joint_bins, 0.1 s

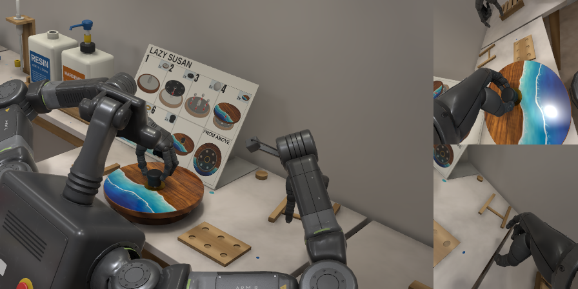R joints 132 55 -75 109 87 -84 37, 572 -207 129, 0 1 -100, 95 32 1, 47, tips 15 4 123, 15 89 124, 6 43 74, -10 40 66, -22 39 60. L joints 137 62 -83 123 111 -70 6, 462 155 91, 0 0 -100, -51 86 0, 32, tips 15 -24 124, 24 -72 125, 5 -71 126, -10 -41 57, -21 -41 51. Torso joints 49. Camera -443 -940 890, 64 63 -45, 72 -69 7

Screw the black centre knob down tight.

128 128 128 128 128 128 128 126 128 128 128 128 128 128 128 128 128 128 128 128 128 128 128 119 121 133 114 147 116 83 47 128 129 128 128 128 128 128 128 128 128 128 128 128 128 128 128
